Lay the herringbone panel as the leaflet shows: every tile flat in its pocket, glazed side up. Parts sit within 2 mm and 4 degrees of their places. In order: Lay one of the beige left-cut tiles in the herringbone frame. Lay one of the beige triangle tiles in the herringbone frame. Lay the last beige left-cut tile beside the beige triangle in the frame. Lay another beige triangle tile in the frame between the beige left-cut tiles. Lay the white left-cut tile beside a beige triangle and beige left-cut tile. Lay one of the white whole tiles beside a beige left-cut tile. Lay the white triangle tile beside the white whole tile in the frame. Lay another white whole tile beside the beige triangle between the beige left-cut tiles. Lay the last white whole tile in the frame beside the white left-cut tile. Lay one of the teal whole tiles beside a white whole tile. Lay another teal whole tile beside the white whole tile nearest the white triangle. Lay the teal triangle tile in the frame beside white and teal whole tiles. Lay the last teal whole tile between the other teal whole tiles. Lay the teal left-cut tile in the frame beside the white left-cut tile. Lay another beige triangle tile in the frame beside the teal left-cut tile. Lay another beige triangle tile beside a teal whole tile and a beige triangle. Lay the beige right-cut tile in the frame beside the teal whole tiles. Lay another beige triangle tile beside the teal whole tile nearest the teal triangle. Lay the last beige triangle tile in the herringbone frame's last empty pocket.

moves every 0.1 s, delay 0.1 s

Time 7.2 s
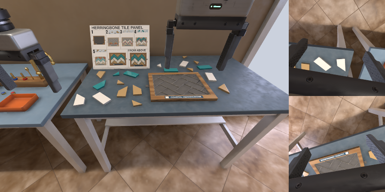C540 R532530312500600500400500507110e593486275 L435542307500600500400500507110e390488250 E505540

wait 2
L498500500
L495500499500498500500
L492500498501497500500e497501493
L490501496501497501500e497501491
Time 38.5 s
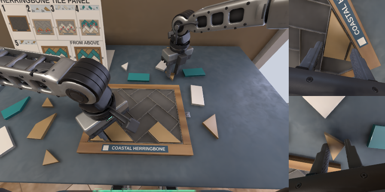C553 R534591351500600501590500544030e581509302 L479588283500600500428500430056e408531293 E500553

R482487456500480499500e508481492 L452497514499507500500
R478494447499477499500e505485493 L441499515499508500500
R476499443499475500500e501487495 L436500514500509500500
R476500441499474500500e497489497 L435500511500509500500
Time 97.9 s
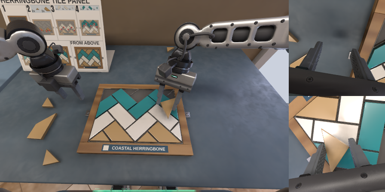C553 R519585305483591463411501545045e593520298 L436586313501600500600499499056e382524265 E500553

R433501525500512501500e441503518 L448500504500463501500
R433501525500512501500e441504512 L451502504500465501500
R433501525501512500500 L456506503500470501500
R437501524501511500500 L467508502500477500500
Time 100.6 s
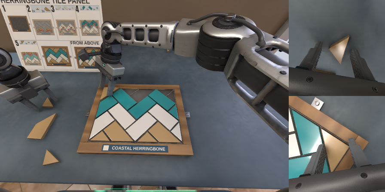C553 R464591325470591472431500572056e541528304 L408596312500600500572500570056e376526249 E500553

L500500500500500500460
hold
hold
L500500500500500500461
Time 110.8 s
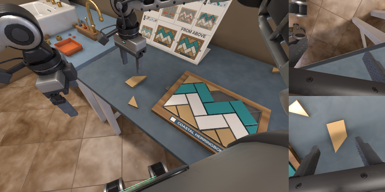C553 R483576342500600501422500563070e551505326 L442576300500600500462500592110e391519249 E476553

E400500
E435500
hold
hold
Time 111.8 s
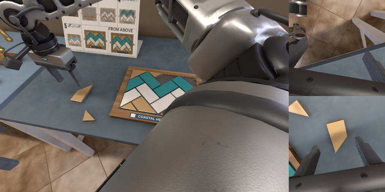C553 R437576322500600501403500524070e506505337 L418576267500600500426500568110e393519200 E451553

R500506503500498500500
R499511503
R499518502
R500525501
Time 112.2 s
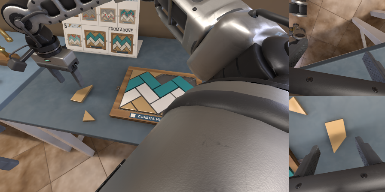C553 R437580324500600500403500522070e506508337 L418576267500600500426500568110e392519200 E451553

R500529500
R500529500
R500525500
R500520500
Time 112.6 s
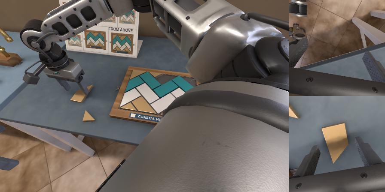C553 R437591324500600501403500522070e504513337 L418576267500600500426500568110e393519200 E451553

R500513500
R500507500500500500460
R500502500500500500460
R500501500500500500460
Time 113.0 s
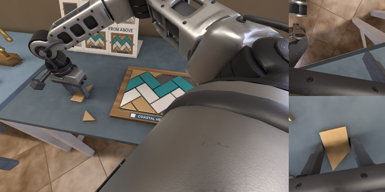C553 R437596324500600500403500523047e503516337 L418576267500600500426500568110e392519200 E451553

R500500500500500500490
R500500500500500500490
R500497500500500500490
R501492500
R504483501
R510477502500502500500
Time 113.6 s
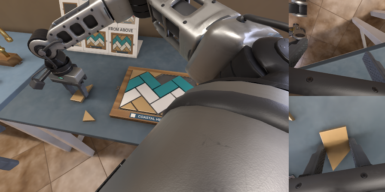C553 R437594324500600500403500522047e505514338 L418576267500600500426500568110e393519200 E451553

R524478506500506500500e525482508
R540484510499510500500
R553491513499512500500
R559497514500514499500
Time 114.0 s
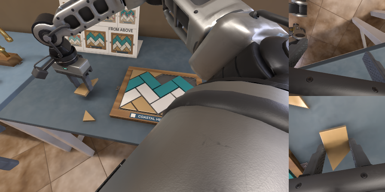C553 R447586326499600500405499530047e514509341 L418576267500600500426500568110e393519200 E451553

R561500515500515499500
R562500515500515499500
R563500515500514499500
R562501514500514499500
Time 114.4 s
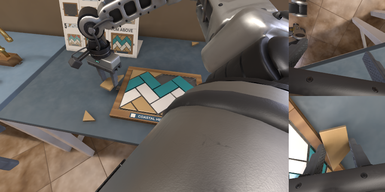C553 R472585333499600500413499549047e540509345 L418576267500600500426500568110e393519200 E451553

R562501515500515499500
R563500515500515499500
R563500515500515499500
R561501515500514499500
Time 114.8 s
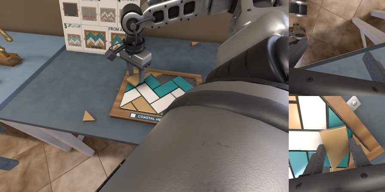C553 R498585339500600500425500567047e570517340 L418576267500600500426500568110e392519200 E451553

R556504514500513499500
R548507512500511499500
R532507508500508499500
R517505505
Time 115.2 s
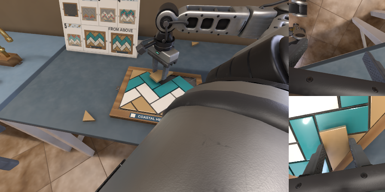C553 R521587345499600500439500579047e591530325 L418576267500600500426500568110e392519200 E451553

R507502503
hold
hold
R500500500500501500500
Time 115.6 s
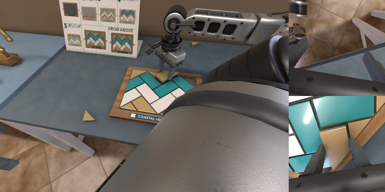C553 R526588346500600500442500581047e594532322 L418576267500600500426500568110e392519200 E451553

hold
hold
R500503500
R500506501
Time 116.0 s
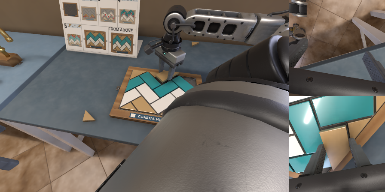C553 R526588346500600500443500582047e594532322 L418576267500600500426500568110e393519200 E451553

R500507501
R499506501
R500505500
R500503500
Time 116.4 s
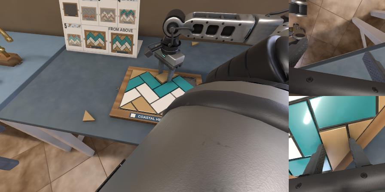C553 R526591346500600500443500582047e594532322 L418576267500600500426500568110e393519200 E451553

hold
R500500500
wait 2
R500500500500500500510
R500500500500500500509
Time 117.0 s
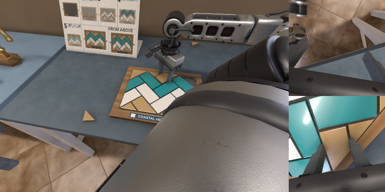C553 R526592346500600500443500582057e594532322 L418576267500600500426500568110e393519200 E451553

hold
hold
R500498500
R500495500
R498491499500501500500
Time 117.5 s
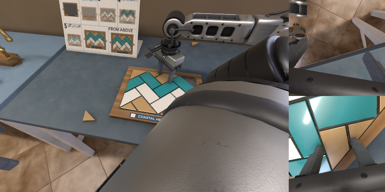C553 R526591346500600500443500582056e594532322 L418576267500600500426500568110e393519200 E451553

R496485497500502500500
R487485492500506500500
R473491485500513500500
R460497478500519500500
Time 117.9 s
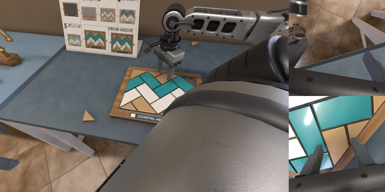C553 R522586344500600500448500586056e590529326 L418576267500600500426500568110e392519200 E451553

R451499471500524500500
R447500468500526500500e447469535
R445500468500527500500
R445499469500528500500
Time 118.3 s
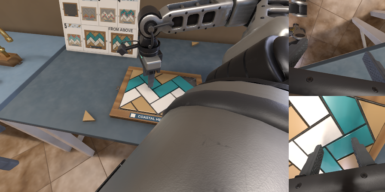C553 R504585333500600500476500597056e575520337 L418576267500600500426500568110e392519200 E451553

R444500467500528501500
R444500467500527501500
R444500468500527501500
R444500468500527501500e430490496
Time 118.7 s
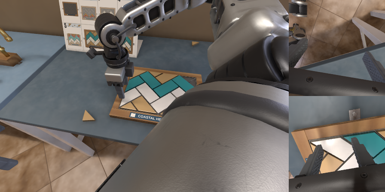C553 R478585318501600501520499598056e537509345 L418575267500600500426500568110e393518200 E451553

R444500468500528501500e433492490
R447502470500526501500e438497485
R453506473500523501500e447502483
R465507480499517501500e463504486
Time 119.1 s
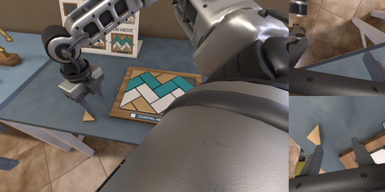C553 R456587304501600501555499583056e510508339 L418576267500600500426500568110e393519200 E451553

R479506489500510501500
R490503496500505501500
hold
R499500500
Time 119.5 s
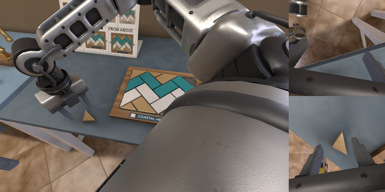C553 R448589300501600500566499575056e504509337 L418576267500600500426500568110e393519200 E451553

hold
hold
R504505498
R507509496
R508512495
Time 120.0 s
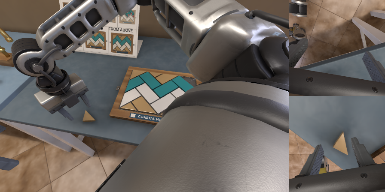C553 R449590299500600500566500575056e505509337 L418576267500600500426500568110e393519200 E451553

R507512495
R505511497
R502509498
R501507499
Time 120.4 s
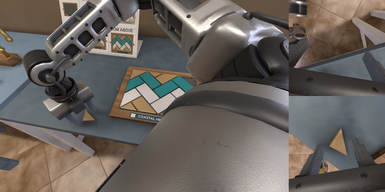C553 R451594298500600500566500575056e504511337 L418576267500600500426500568110e393519200 E451553

R500504500500500501460
R500501500500500501460
R500500500500500500464
hold
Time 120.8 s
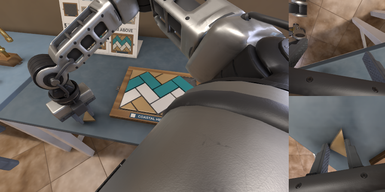C553 R451596297500600500566500575030e504512337 L418576267500600500426500568110e392519200 E451553

hold
R500497500
R501492500
R504483503500501500500
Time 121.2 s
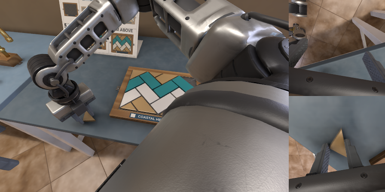C553 R451596297500600500566500575030e504512337 L418576267500600500426500568110e393519200 E451553

R509478507500503500500
R522479516500507500500
R537484525500511500500
R549491532500515500500e560494515
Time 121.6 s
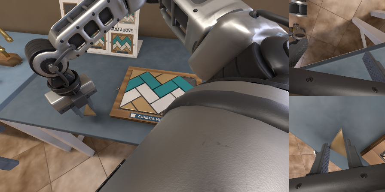C553 R456588301500600500570500572030e512508340 L418576267500600500426500568110e393519200 E451553

R556498534500517499500e568499512
R560500533500518499500e574506506
R561500533500518499500
R562500530500517499500e582526490
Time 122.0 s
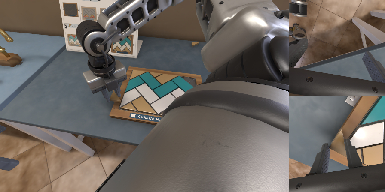C553 R478586315499600500585501553030e540508345 L418576267500600500426500568110e393519200 E451553

R563501528500517499500e585534480
R564501526501518499500e581538467
R565501524501518499500
R565501521500518499500
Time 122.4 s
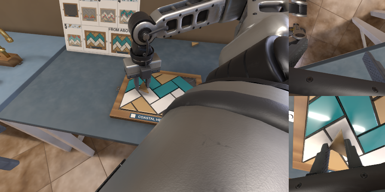C553 R505586327499600500596501529030e576521337 L418576267500600500426500568110e392519200 E451553

R566500520500518499500
R568500517500518498500
R568502514500518498500
R562504512500516499500e525511444
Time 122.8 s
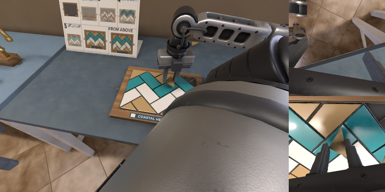C553 R532585335499600500600501504030e601538312 L418576267500600500426500568110e392519200 E451553

R553506510500513499500e518498456
R536506506500509498500e511493473
R520505503501505499500e505491486
R508503502e502495494
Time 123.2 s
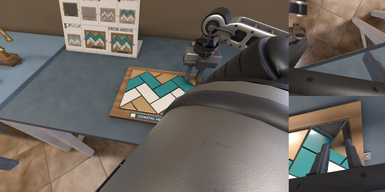C553 R554588339500600499599500484030e609540293 L418576267500600500426500568110e392519200 E451553

R503501501
hold
hold
R500503500
